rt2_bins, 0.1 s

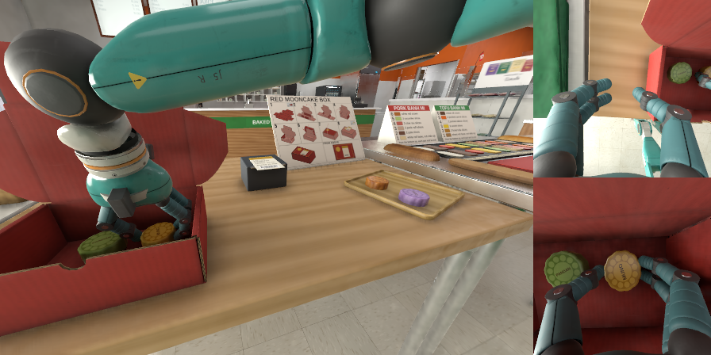R 491 79 27, 34 1 -94, -1 -100 -1, 46, tips 0 -32 145, 12 30 146, -12 32 147. L 455 317 143, 31 0 -95, 1 -100 0, 29, tips 0 24 146, 12 -22 146, -12 -22 146. Base. Head -17 22. Camera 197 -27 228, 89 -27 -38, -30 -96 0

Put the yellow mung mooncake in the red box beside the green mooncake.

0 128 128 128 128 128 128 162 128 126 128 128 130 128 128 130 128 128 128 128 128 128 128 196 128 128 128 128 128 128 128 128 128 128 128 128 128 128
